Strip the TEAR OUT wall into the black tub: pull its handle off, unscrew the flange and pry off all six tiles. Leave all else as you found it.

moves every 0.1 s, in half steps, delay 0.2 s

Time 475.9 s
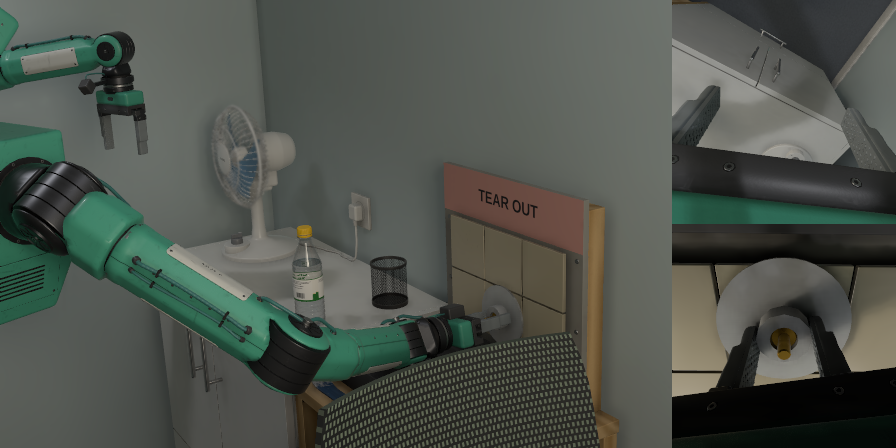C517 R569678666588500548453520586044e473645566 L382604751500600500426500567110e290561766

hold
hold
hold
hold
hold
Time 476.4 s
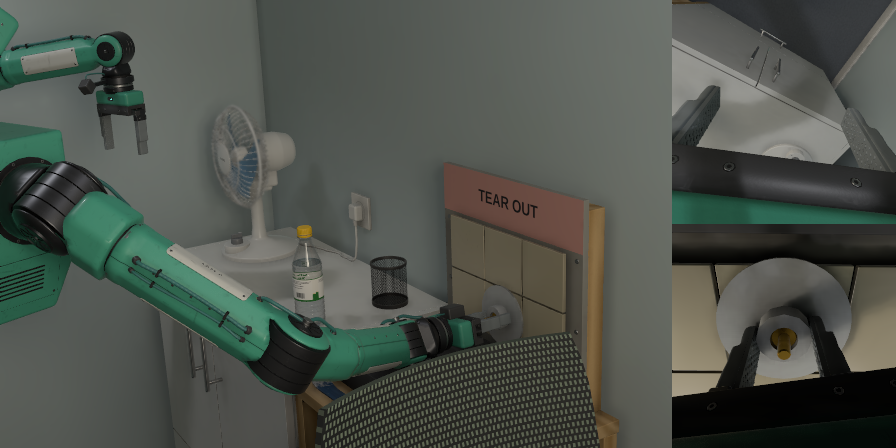C517 R569678666588500548453520586044e473645566 L382604751500600500426500567110e290561766

hold
hold
R498494498473502485500
R496494496442502465500
R496496496416500452500e518472505
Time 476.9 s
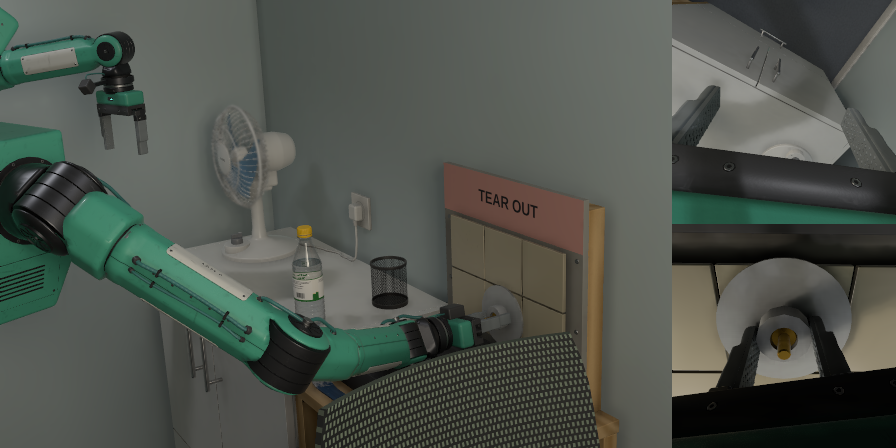C517 R569678666588500548454527585044e474645566 L382604751500600500426500567110e290561766

R496496496403500445500
R496496496397500441500
R496496496397500441500
R496496496397500441500e518472509
R496494496397500441500
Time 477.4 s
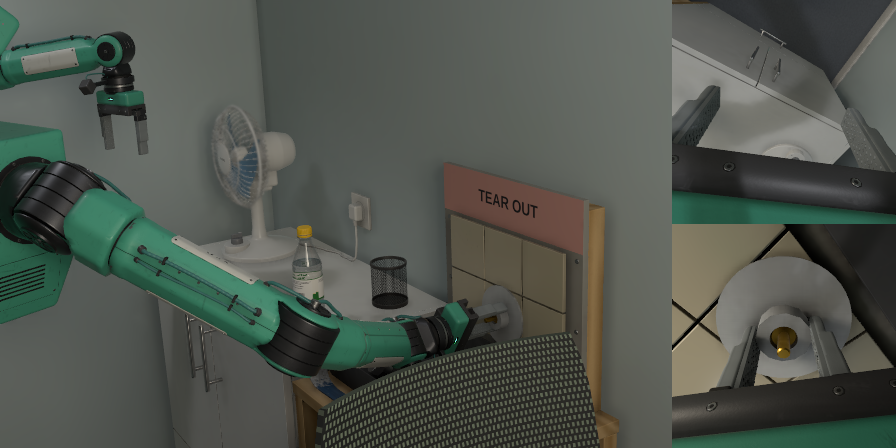C517 R569678667588500548484594529044e478638567 L382604751500600500426500567110e290561766

R496494496397500441500
R496494494397500441500
R496494494397500441500e515472513
R496494494397502441500
R496492496397502441500
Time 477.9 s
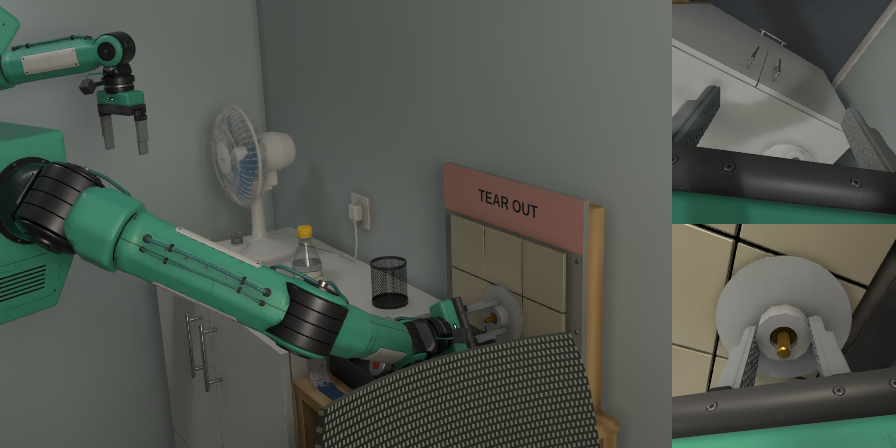C517 R569678666588500548532574441044e482631569 L382604751500600500426500567110e290561766

R496492496397502441500
R496492496399502441500
R496492496399502441500e511474517
R496492496397502441500
R496492496397502441500
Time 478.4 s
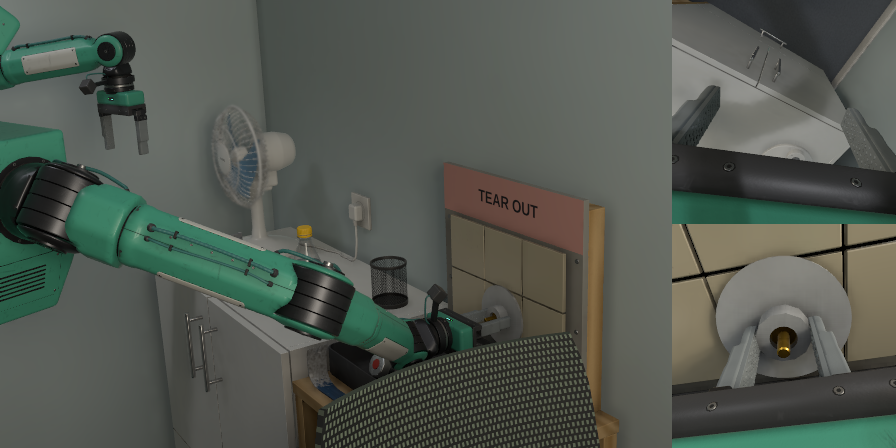C517 R569678666588500548547478415044e484625571 L382604751500600500426500567110e290561766

R494492498399502441500
R494494498397502441500
R494494498397502441500e511476525
R494494498399502443500
R494494498411500447500
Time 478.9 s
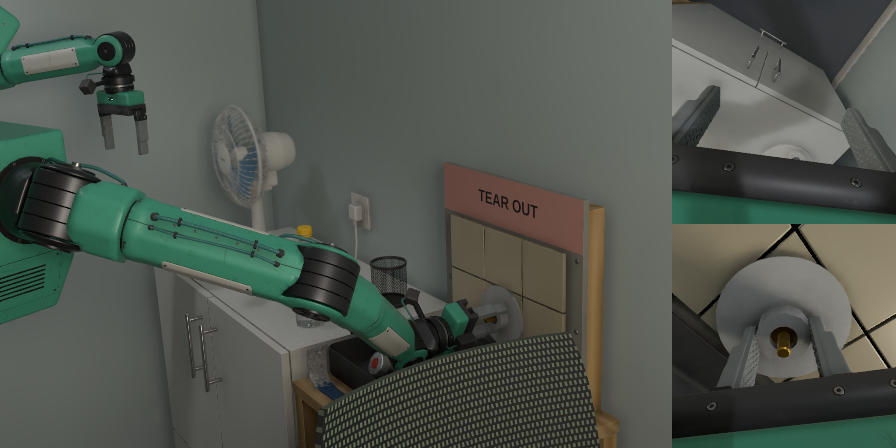C517 R569678666588500548514404476044e487619574 L382604751500600500426500567110e290561766

R494496498426500458500
R494496498455500474500
hold
hold
hold
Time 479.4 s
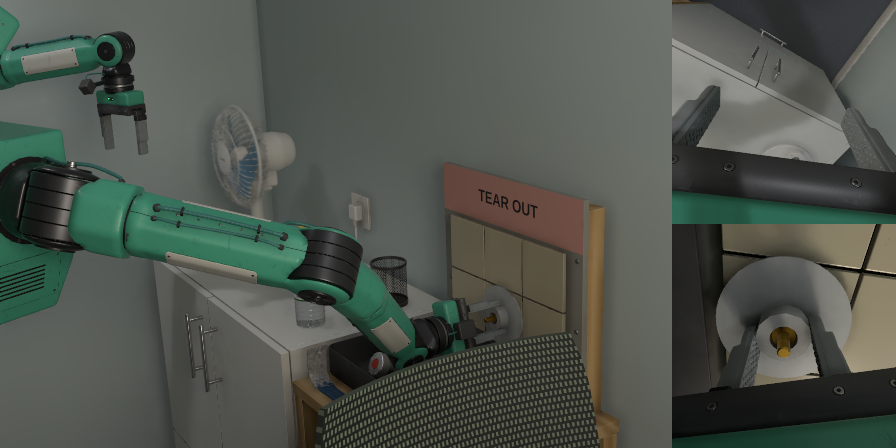C517 R569678666588500548485405529044e488616577 L382604751500600500426500567110e290561766

R494496498500500500513
hold
hold
hold
R500498500514500507500
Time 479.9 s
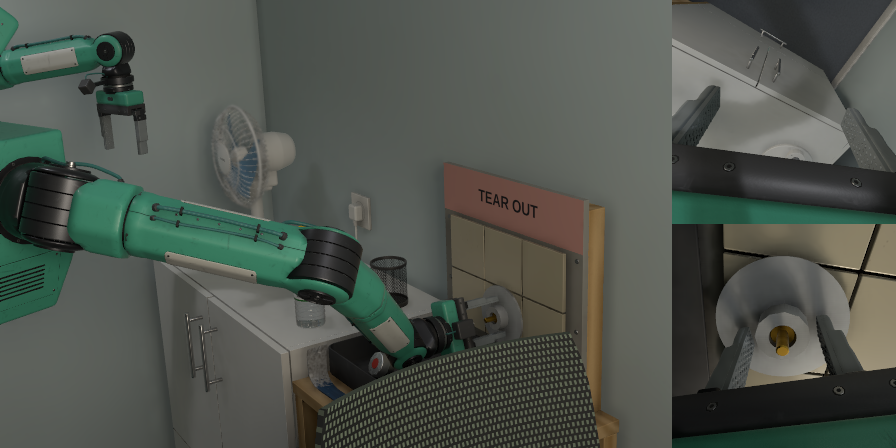C517 R568678666588500548485405529057e488616576 L382604751500600500426500567110e290561766

R502498502541500522500
R502498502568500538500
R500496500588500549500e494518496
R498496498597500555500
R496496500601500557500
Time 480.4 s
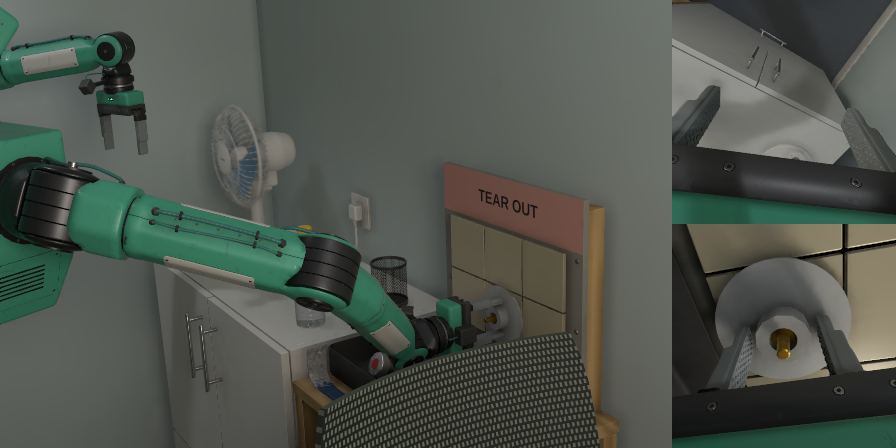C517 R569678666588500548508401485057e487619575 L382604751500600500426500567110e290561766

R498498500601500557500
R498496500601500557500e490522491
R498496498603500558500
R496496500603500558500
R496498500601500557500e490524495
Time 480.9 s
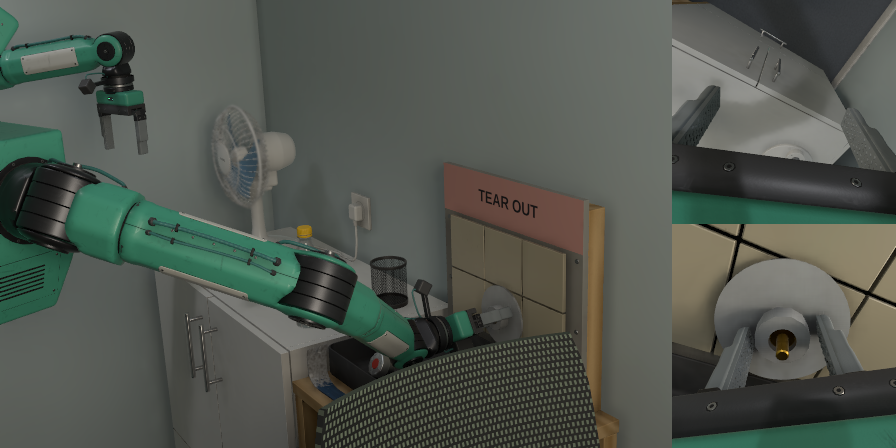C517 R569677666588500548545466417057e485624571 L382604751500600500426500567110e290561766

R498496500601500557500
R498496500603500558500
R498498500603500558500e490524497
R498498500601500557500
R498496500601500557500
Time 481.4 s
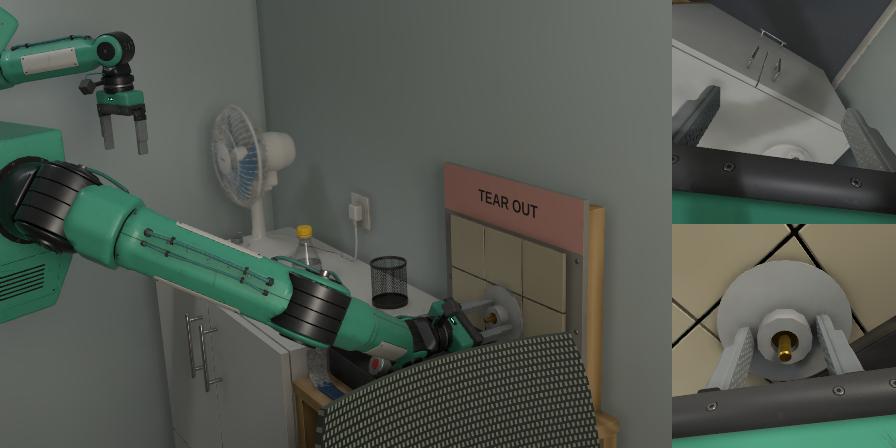C517 R569678666588500548536566434057e482631569 L382604751500600500426500567110e290561766

R498498498603500558500
R498496498603500558500e488524499
R498498498601500557500
R498496500601500557500
R496498500603500558500e484530501
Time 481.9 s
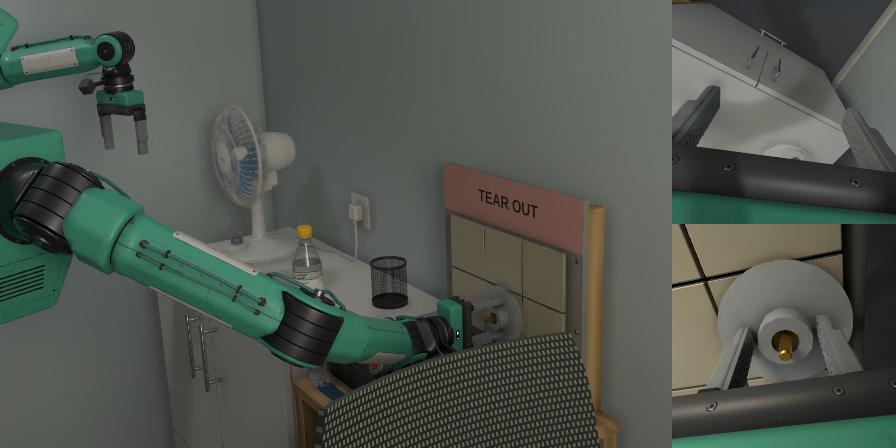C517 R569678666588500548490598519057e479637567 L382604751500600500426500567110e290561766

R498496500603500558500
R498496500597498555500
R498498498584500548500
R496496498562500535460e490516505
R498496500531500516460
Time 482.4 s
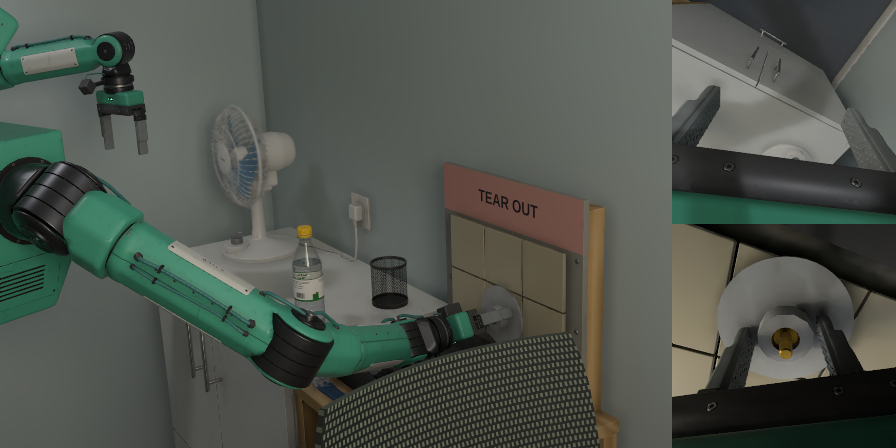C517 R569678666588500548455534582057e474644566 L382604751500600500426500567110e290561766

R500494498510500503460
R500494498500500500490
R498494498486500491490
R496494496459500476490
R494496496432500460500
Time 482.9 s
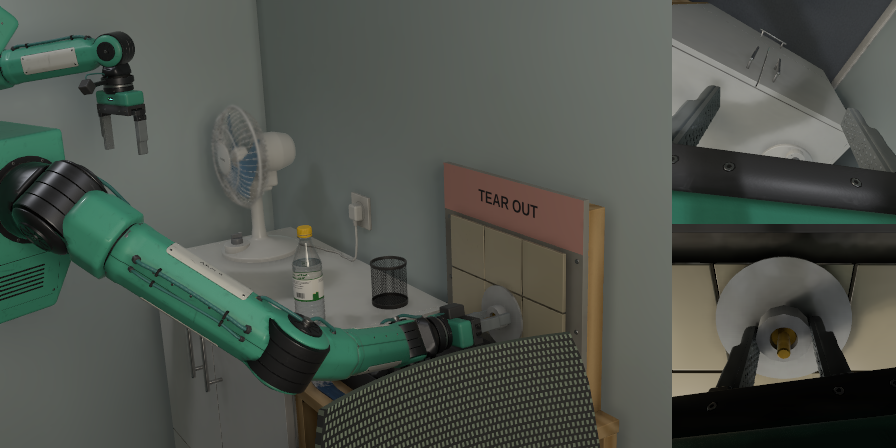C517 R569678666588500548453522586044e473645566 L382604751500600500426500567110e290561766

R494496496413500449500
R494496496401500443500e520470505
R494496496397500441500
R494494496395500440500
R496494496397500441500
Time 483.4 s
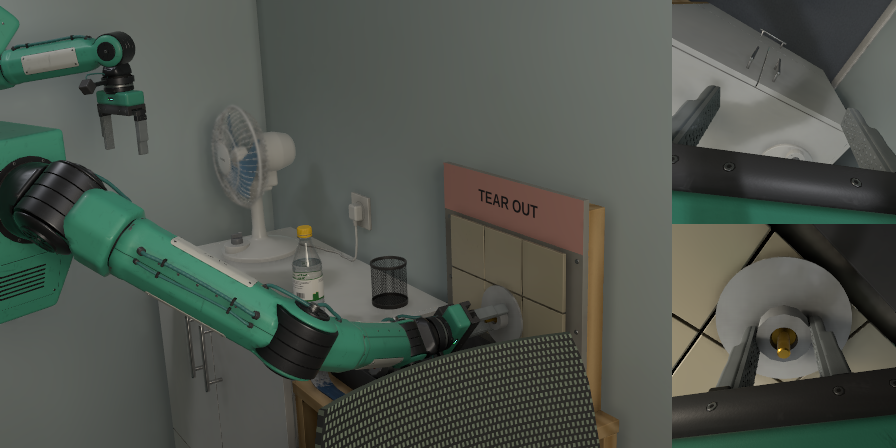C517 R569678666588500548478589540044e477639567 L382604751500600500426500567110e290561766

R496494494397500441500e517472511
R496494494397500441500
R494494494395500440500
R494494496395500440500
R494494496397500441500e513474513
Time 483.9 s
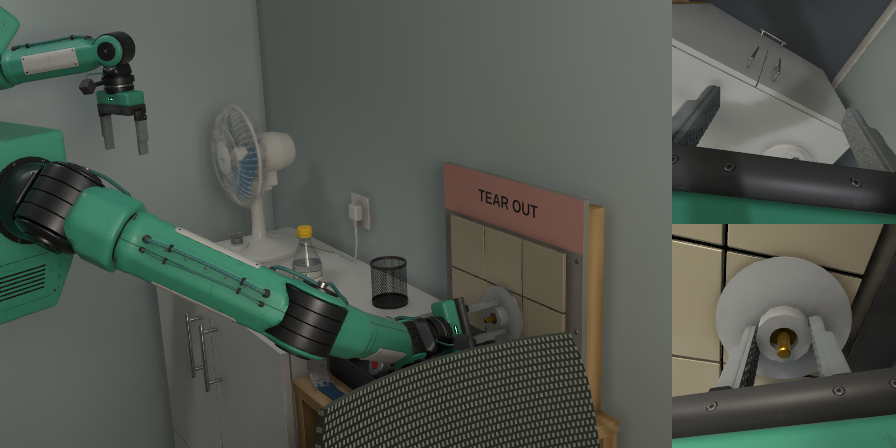C517 R569678666588501548526583451044e481632568 L382604751500600500426500567110e290561766

R494494496397500441500
R494494496395500438500
R494494496395500438500
R494494496397500441500e511476517
R494494496397500441500
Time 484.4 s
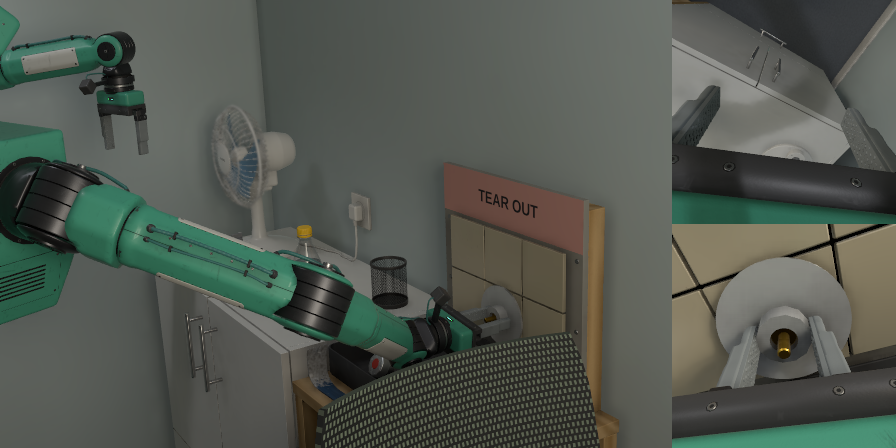C517 R569678666588500548547491412044e484626570 L382604751500600500426500567110e290561766

R494494496397500441500
R494494496397500441500
R494494496395500440500
R494496496395500440500e511474523
R494496496401500445500
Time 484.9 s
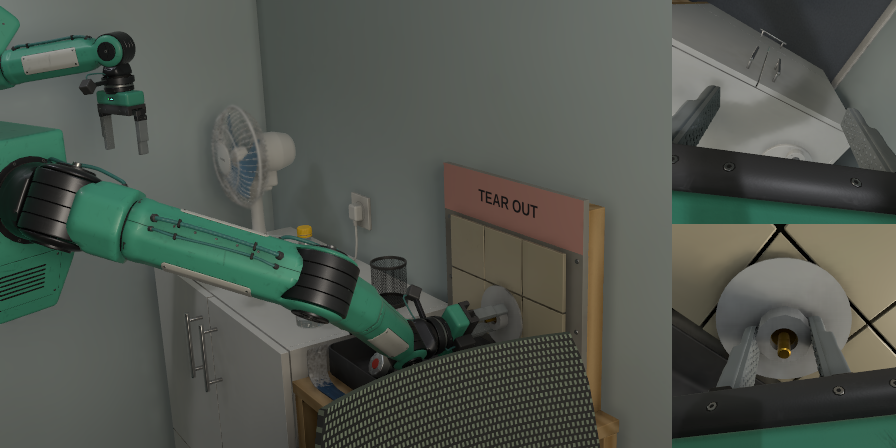C517 R569678666588500548519409464044e486621574 L382604751500600500426500567110e290561766

R494496496412500451500
R494496496436500465500
R494496496467500482500
hold
hold
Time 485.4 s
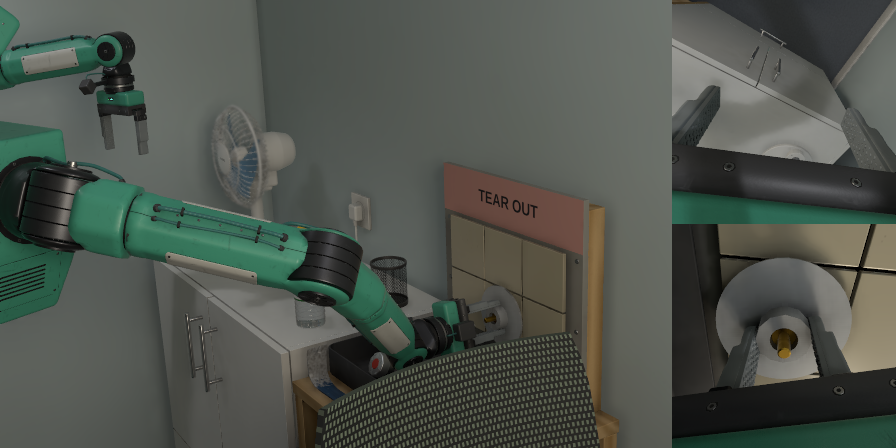C517 R569678666588500548485405527044e488616577 L382604751500600500426500567110e290561766

R496496500500500500500
hold
hold
hold
R498496500
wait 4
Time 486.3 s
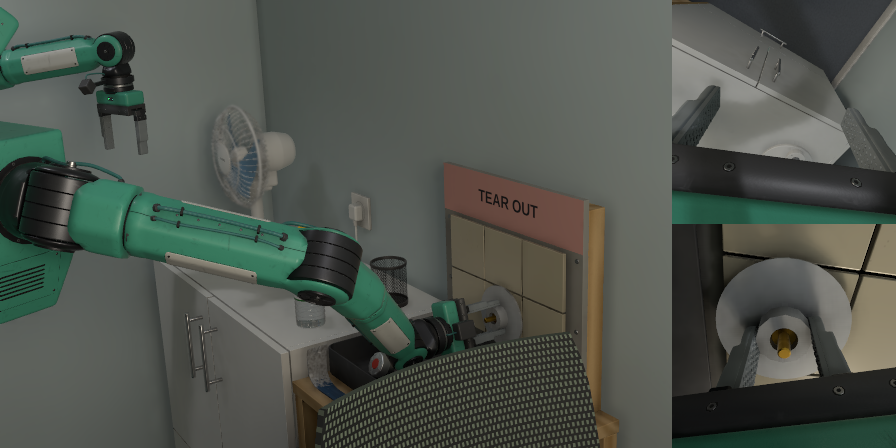C517 R569678666588500548485405527044e488616577 L382604751500600500426500567110e290561766

R498496500500500500513
hold
hold
hold
R498498498514500509500
R498498498539500524500
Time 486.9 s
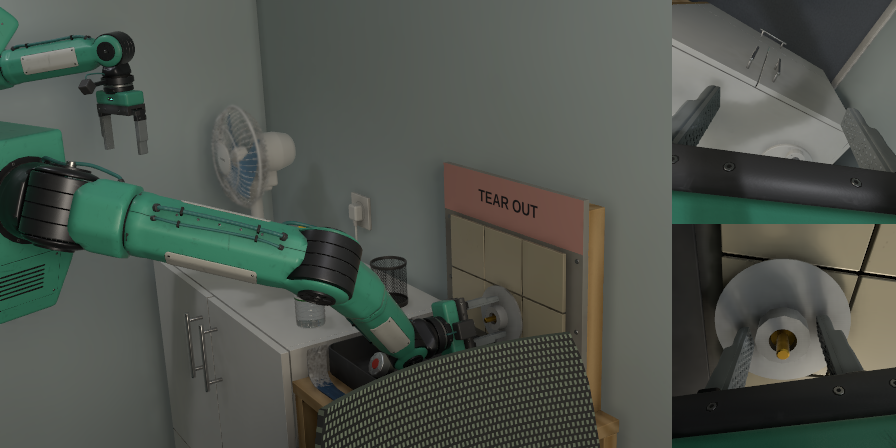C517 R569678666588500548485405527057e488616577 L382604751500600500426500567110e290561766

R498496498568500540500
R498496498589500551500
R498496498599500555500
R498498500601500557500e492522496
R498496500601500557500
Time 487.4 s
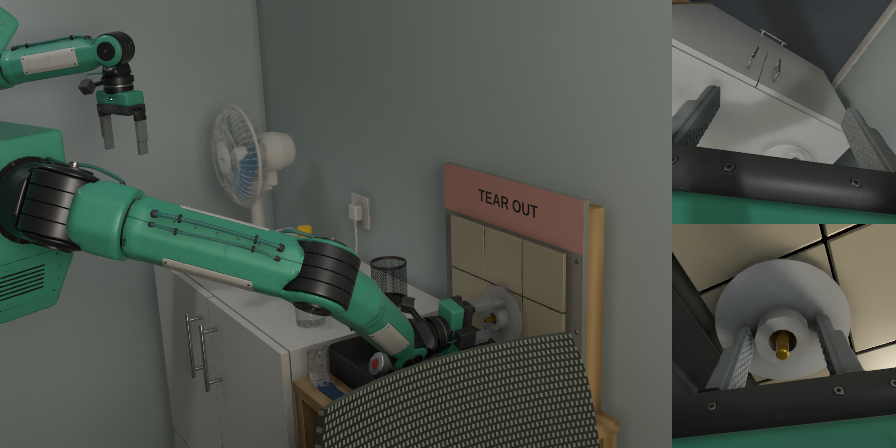C517 R569678666588500548519408466057e486621573 L382604751500600500426500567110e290561766

R498496500601500557500
R498498498601500557500
R498498500603500558500e490526495
R498496500603500558500
R496496500603500558500
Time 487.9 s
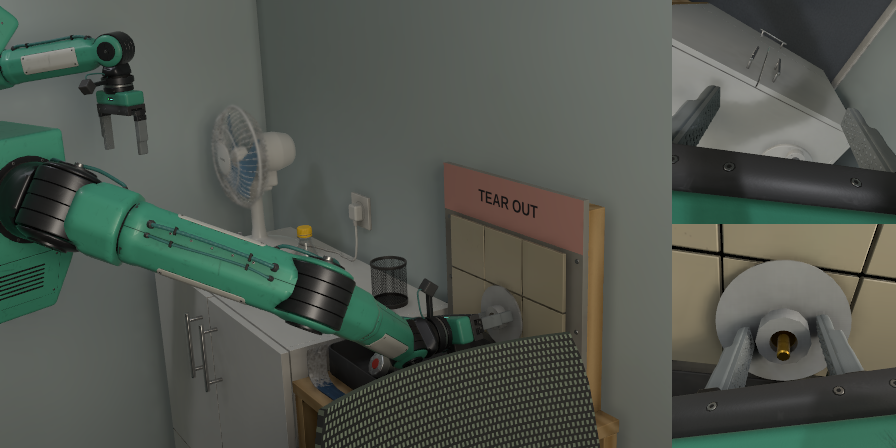C517 R569678666588500548548489413057e484626570 L382604751500600500426500567110e290561766

R496496500601500557500e490522497
R496498500601500557500
R498496500601500557500
R498498498601500557500
R498496498603500558500e490524499
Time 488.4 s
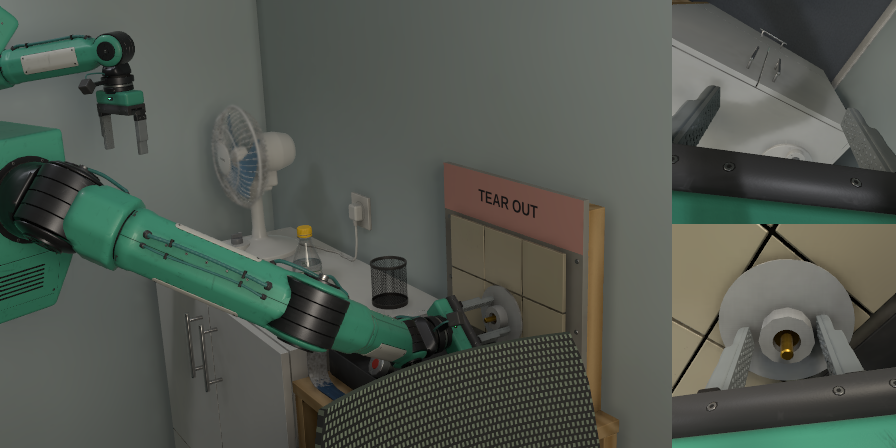C517 R568678666588500548528582449057e481632568 L382604751500600500426500567110e290561766

R498498500603500558500
R498496500601500557500
R498496500601500557500
R498496498601498557500e486526501
R498498498603498558500
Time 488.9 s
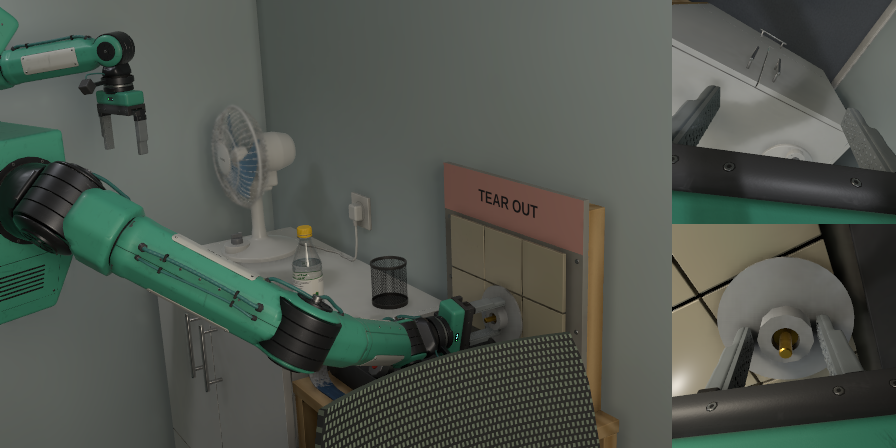C517 R569678666588500548479590538057e477639567 L382604751500600500426500567110e290561766

R498496500595500555500
R496498500584500548500e486526505
R498496498558500533460
R498496498529500516460
R498496500508500504460
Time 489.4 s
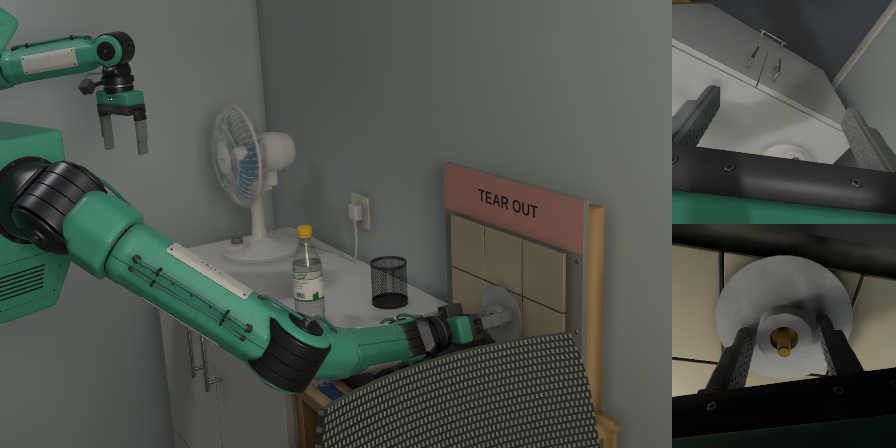C517 R569678666588500548453523585056e473645566 L382604751500600500426500567110e290561766

R498496498500500500490
R496496498485500489490
R494496498457500474490
R494496496430500460500
R494496496411500449500e518472503
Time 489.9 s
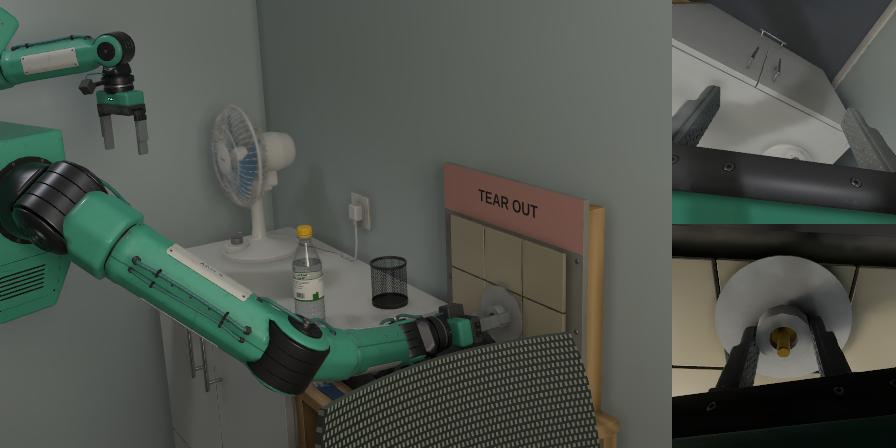C517 R569678666588500548455534583045e474645566 L382604751500600500426500567110e290561766

R494496496399500443500
R494496496397500441500
R494496496397500441500e518472509
R494496494397500441500
R494494494397500441500
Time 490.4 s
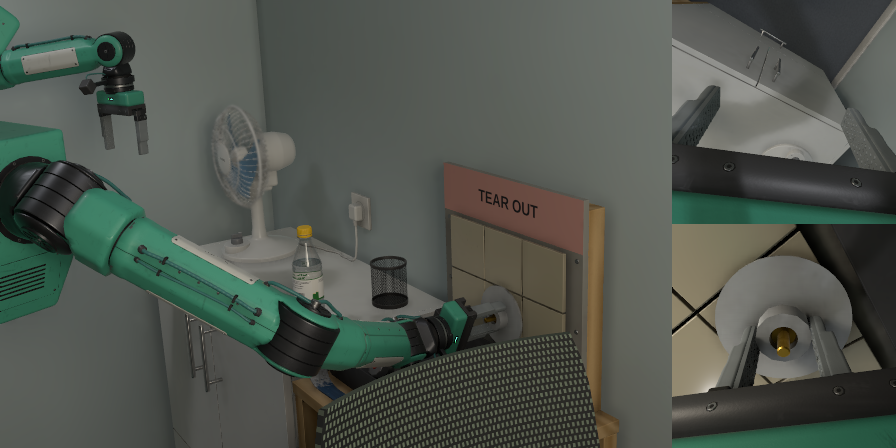C517 R568678667588500548489597520045e478637567 L382604751500600500426500567110e290561766

R494494494397500441500
R494494494397500441500e515472511
R494492494397502441500
R494492494395500440500
R494492494397500441500
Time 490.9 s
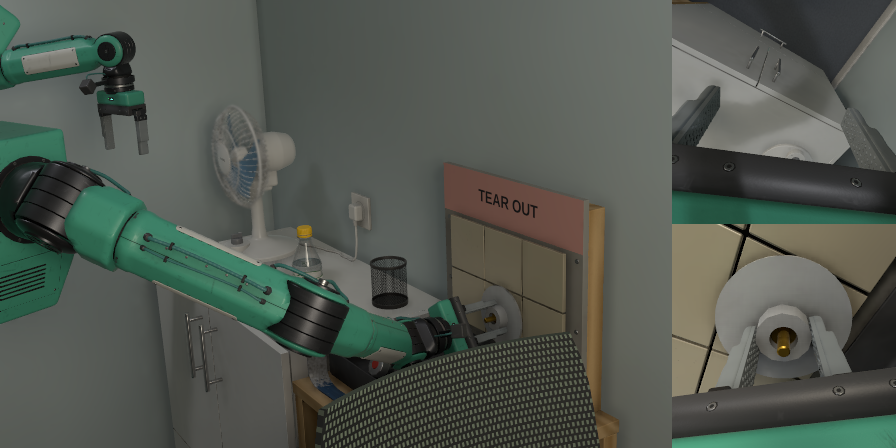C517 R568678666588500548535568435045e482631568 L382604751500600500426500567110e290560766

R494492494397500439500
R494490496397500439500e513476517
R492490496397500439500e513474517
R492490498397500439500e511476517
R492492498397500439500e509480517
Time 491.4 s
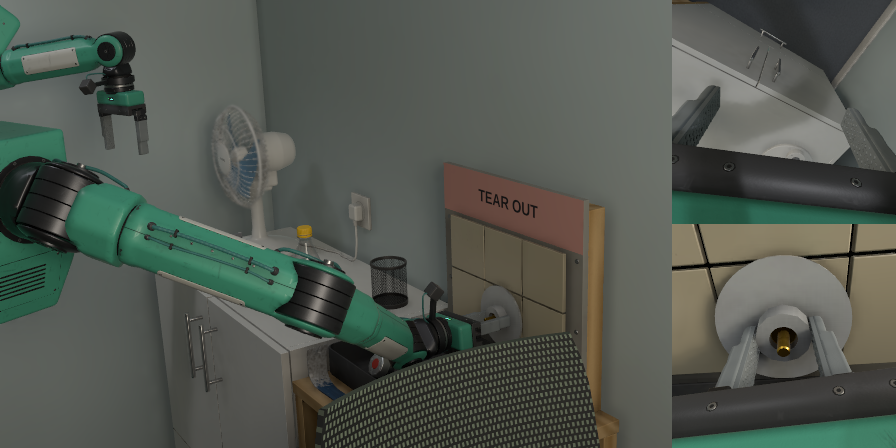C517 R569678666588501548546468417045e485625571 L382604751499600500426500567110e290561766

R492492498399500441500e509480519
R492492498399500441500e509480520
R492492498397498441500
R492494500403498445500
R490494499414498451500
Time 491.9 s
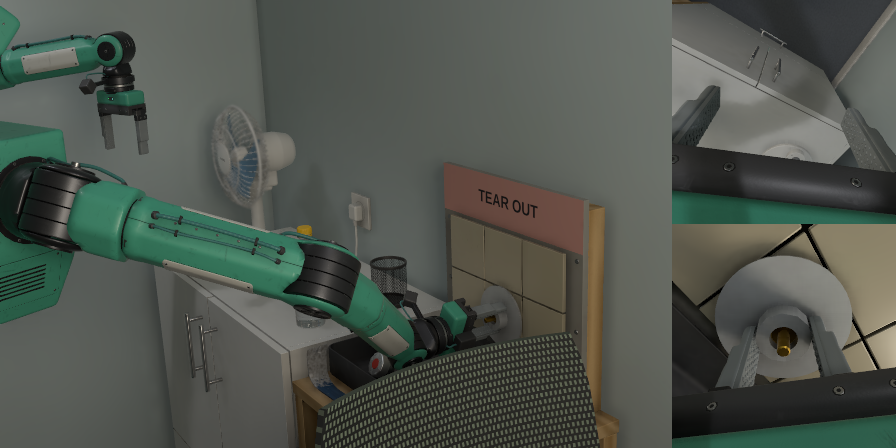C517 R569678666588500547509402484045e487619574 L382604751500600500426500567110e290560766

R492496500438500465500
R492496500469500482500
hold
hold
R496496500
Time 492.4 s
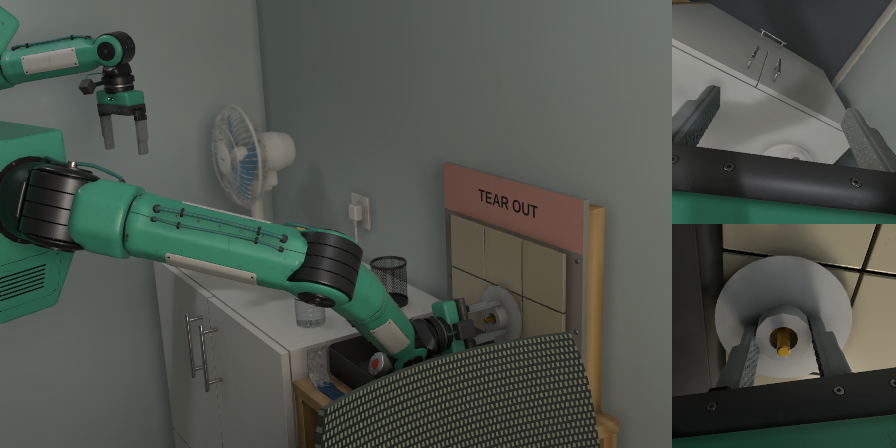C517 R569678666588500547485405528045e488617576 L382604751500600500426500567110e290561766

hold
hold
hold
R498496500
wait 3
R498496500500500500512
hold
hold
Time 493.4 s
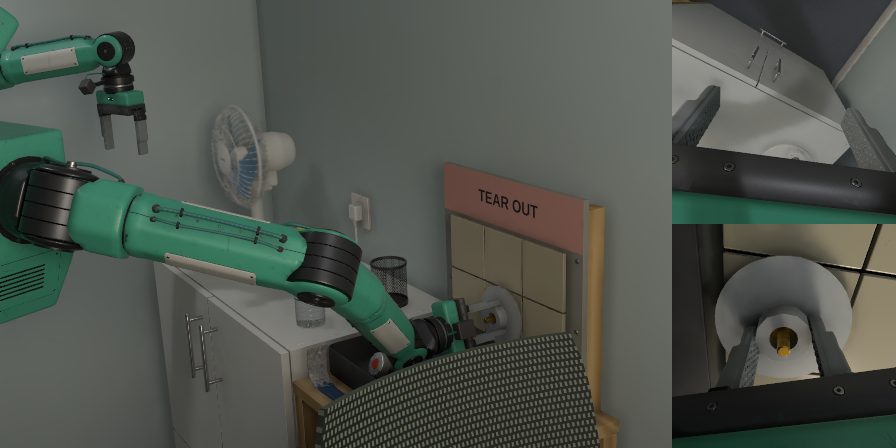C517 R569678666588500547484405528057e488617576 L382604751500600500426500567110e290561766

R496498500517500511500
R496498500545500526500
R496498500572500540500
R498496500590500549500
R498498498597498555500e492522492
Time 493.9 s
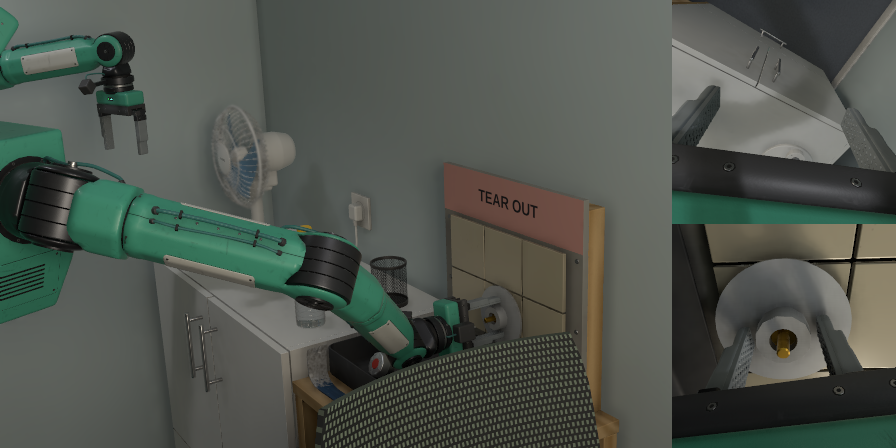C517 R568678666588500547501400499057e487619575 L382604751500600500426500567110e290561766

R498496498601498557500
R498496500601500557500
R496498500601500557500
R498496500601500555500e492522498
R498496500601500557500
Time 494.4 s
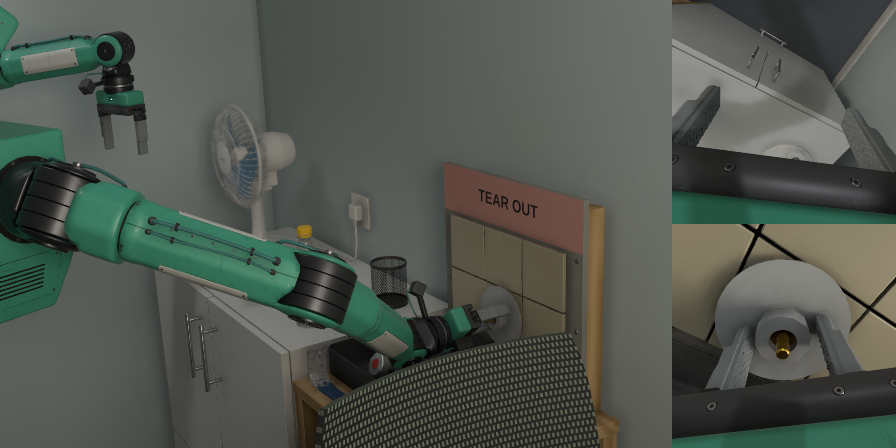C517 R568678666588500548542450424057e485625571 L382604751500600500426500567110e290560766

R498496500601500557500
R496498498601500557500
R498498500601500557500e490524497
R498496500601500557500
R498496500599500555500
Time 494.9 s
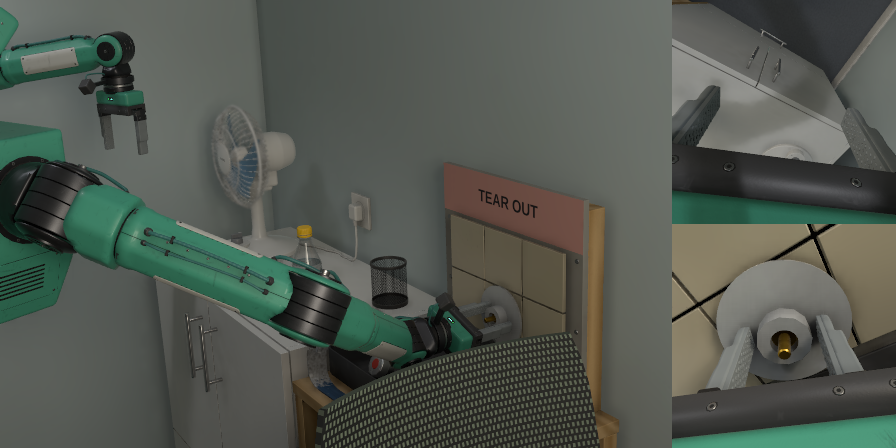C517 R568678666588500548541551424057e482630569 L382604751500600500426500567110e290561766

R496498498599500557500
R498498498601500557500e488524499
R498496500601500557500
R498496500601500557500
R498496500601500557500e484528501
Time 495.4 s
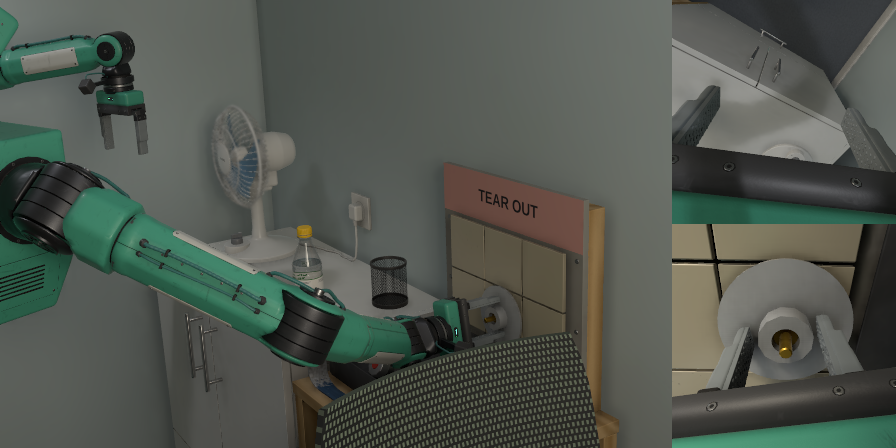C517 R568678666588500548499600501057e479636567 L382604751500600500426500567110e290561766

R498496498601500557500
R498496498601500557500
R496498500593500553500e484528503
R496498500582500546460
R498496498554500531460
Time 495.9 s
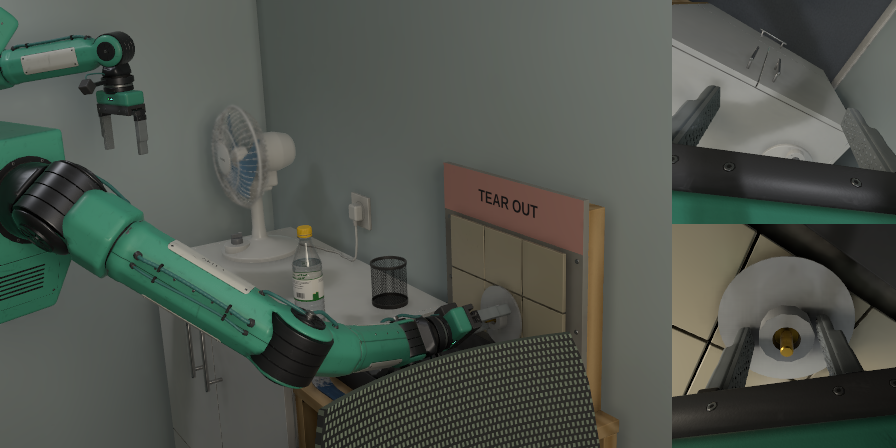C517 R568678666588500548458550576057e474644566 L382604751500600500426500567110e290561766

R498498500525500513460
R498496498506500502490
R498496498500500500490
R498496498483500489490
R496496496453500474500
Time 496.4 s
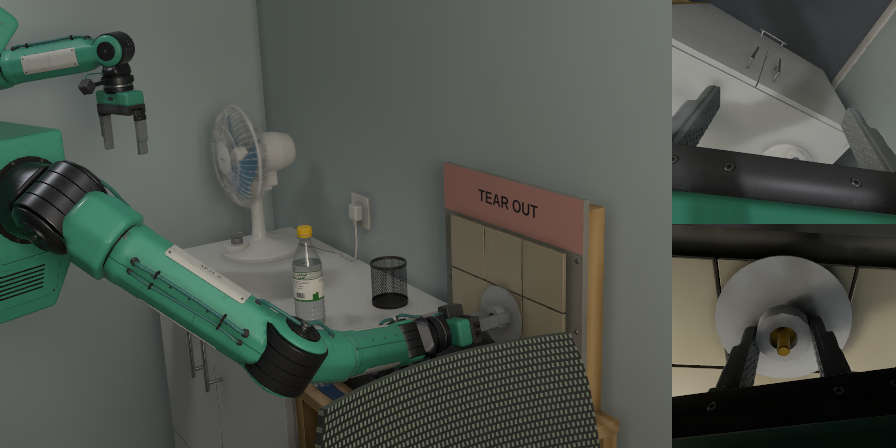C517 R568678666588500548453524585045e473646566 L382604751500600500426500567110e290561766

R494496496428500458500e518474503
R494496496411500447500
R494496496401500443500
R494496496399500441500
R494496496397500441500e518472509
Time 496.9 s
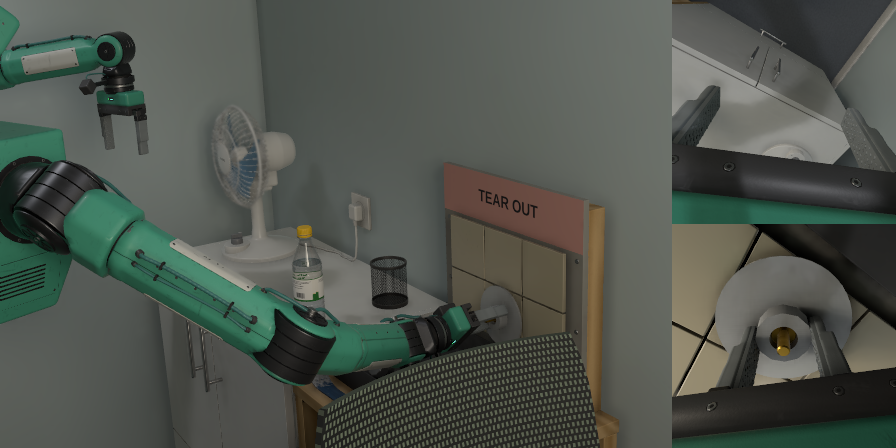C517 R568678666588500548473583549045e476640566 L382604751500600500426500567110e290561766

R496496494397500441500
R496494494399500441500
R496494494399500441500
R494494494399500441500e515472511
R494492494397500441500
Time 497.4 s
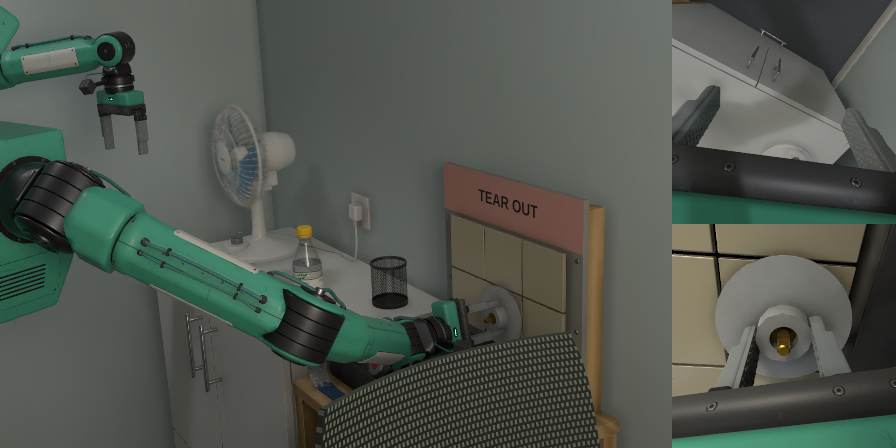C517 R568678666588500548521590461045e480634567 L382604751500600500426500567110e290560766

R494492494397500441500
R494492496399500441500
R494492496399500441500
R494492496399500441500e513476515
R494492496399500441500e513474517
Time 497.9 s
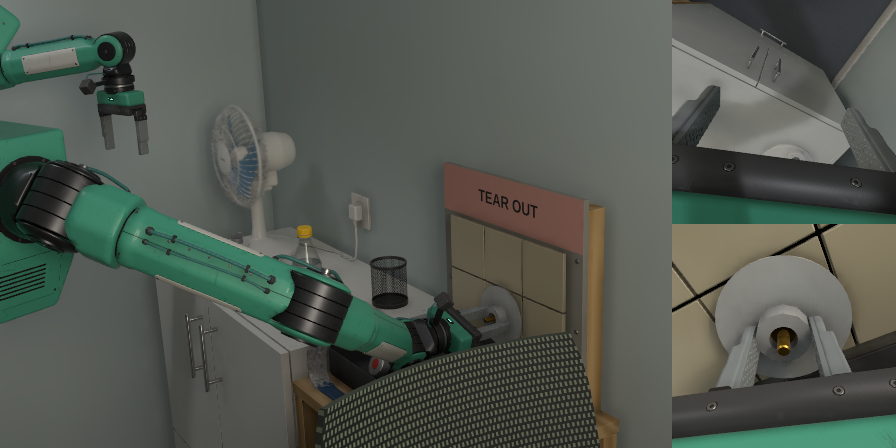C517 R568678666588501548548506412045e483628569 L382604751500600500426500567110e290560766

R494492496397500441500
R492492498397500441500
R492492498399500441500
R492492498399500441500
R492494498397500441500e511476523
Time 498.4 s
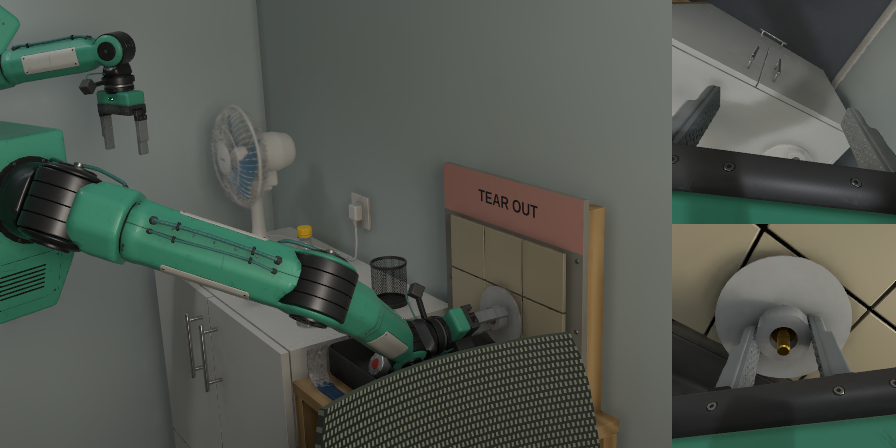C517 R568678666588500548526416452045e486622572 L382604751500600500426500567110e290560766

R492494498405500445500
R492494500418500454500
R492496500444500467500
R492496500473500485500
R496496500
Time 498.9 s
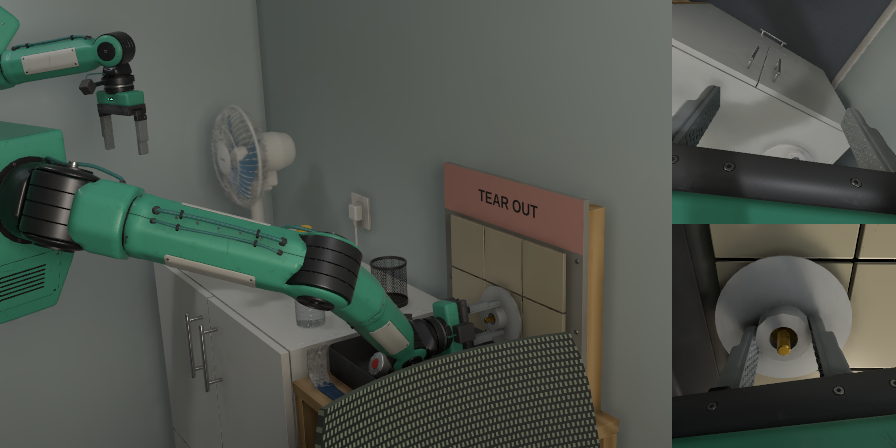C517 R568678665588500547486404525045e488617575 L382604751500600500426500567110e290561766

hold
hold
R490496495
R480496491
R467496482
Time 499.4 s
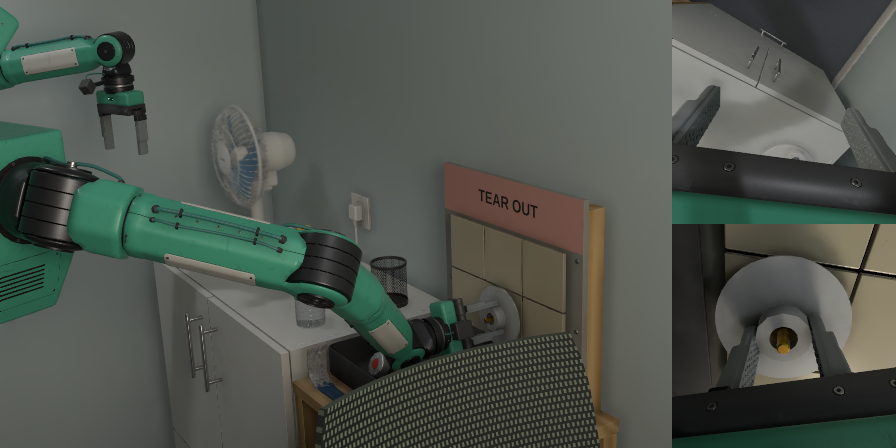C517 R567678665588500547485405528045e488617575 L382604751500600500426500567110e290561766

R455496476
R455496474
R463496480
R469494482507500516500
R469492484520502543500
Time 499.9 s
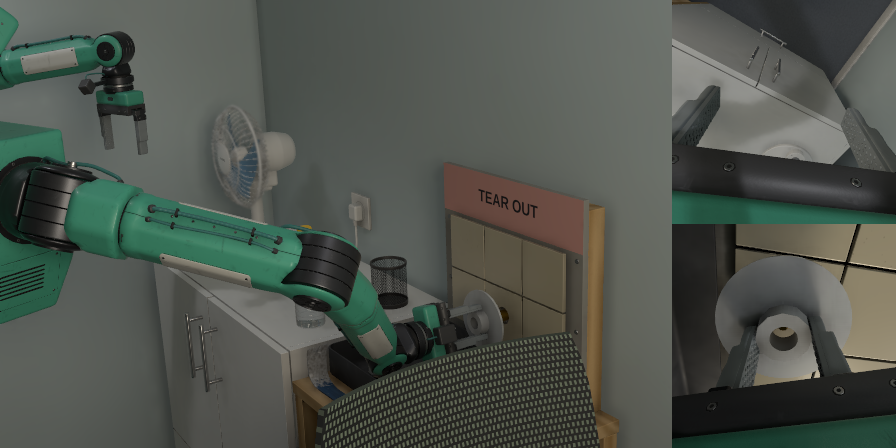C517 R558678660588500548485405528045e487615568 L382604751500600500426500567110e290561766

R467488480533508566500e497456448
R461488480540516580500
R459494480540524586500
R461498480540530586500
R463500480536540584500
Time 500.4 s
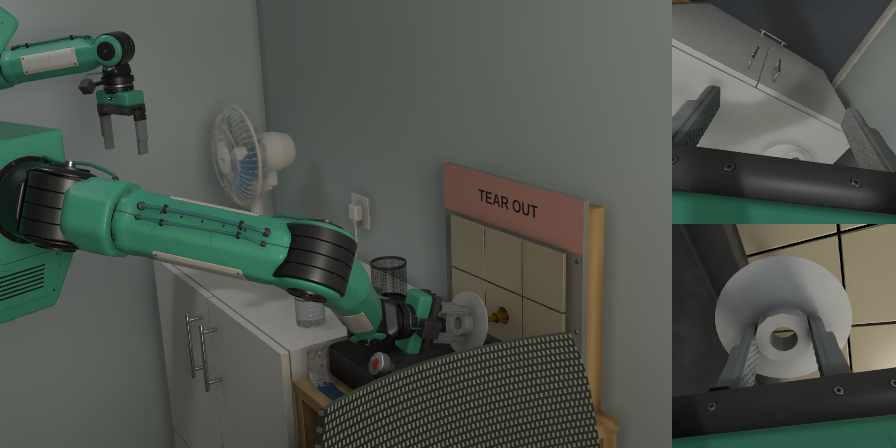C517 R549676655582538543542409498045e485606555 L382604751500600500426500567110e290561766

R463504480534548584500
R463510482528554582500
R465516482524562577500
R465524484518570573500
R467528484514576571500
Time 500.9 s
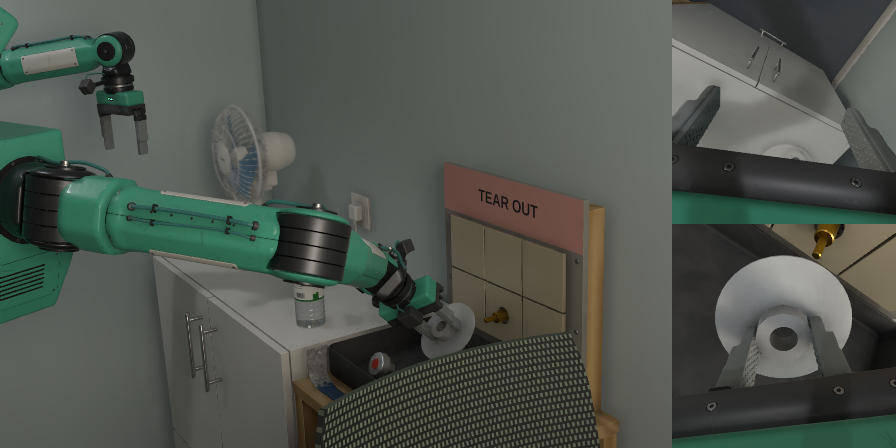C517 R540679650555578529577465447045e485600551 L382604751500600500426500567110e290561766

R469534484509580567500e514506545
R471540484503584560500e513508549
R475554487497586554500e513522559
R475568487491586548500e511530563
R480574491490572536500
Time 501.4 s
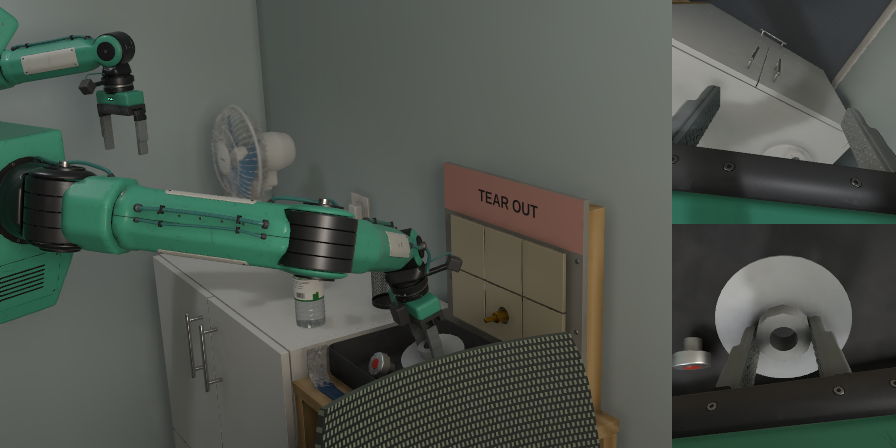C517 R533690647517598509525504403045e488602562 L382604751500600500426500567110e290561766

R486572493493554522500
R492558496495534512500
R496538496498518504500
R498516500
R498502500500502498517
